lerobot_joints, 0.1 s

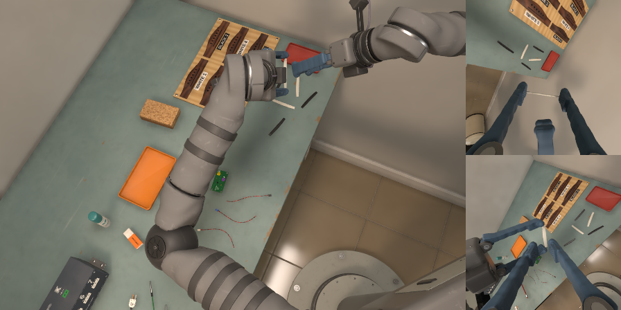R joints 84 31 -69 109 -138 88 58, 590 11 314, 50 45 -74, 4 -86 -50, 22. L joints 73 33 -56 99 -131 92 89, 623 50 274, 35 -51 -79, 75 -36 56, 68. Camera 182 309 1071, 36 -8 -93, -42 -91 -8
{"right_j1.pos": 84.2, "right_j2.pos": 30.7, "right_j3.pos": -69.1, "right_j4.pos": 109.3, "right_j5.pos": -138.5, "right_j6.pos": 87.6, "right_j7.pos": 57.9, "right_grip.pos": 17, "left_j1.pos": 72.5, "left_j2.pos": 33.1, "left_j3.pos": -56.4, "left_j4.pos": 98.6, "left_j5.pos": -131.5, "left_j6.pos": 92.3, "left_j7.pos": 89.4, "left_grip.pos": 55}

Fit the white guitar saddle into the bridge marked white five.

{"right_j1.pos": 85.8, "right_j2.pos": 32.3, "right_j3.pos": -68.1, "right_j4.pos": 111.2, "right_j5.pos": -136.7, "right_j6.pos": 89.5, "right_j7.pos": 57.5, "right_grip.pos": 17, "left_j1.pos": 76.7, "left_j2.pos": 29.8, "left_j3.pos": -65.1, "left_j4.pos": 89.3, "left_j5.pos": -135.8, "left_j6.pos": 94.2, "left_j7.pos": 81.8, "left_grip.pos": 53}
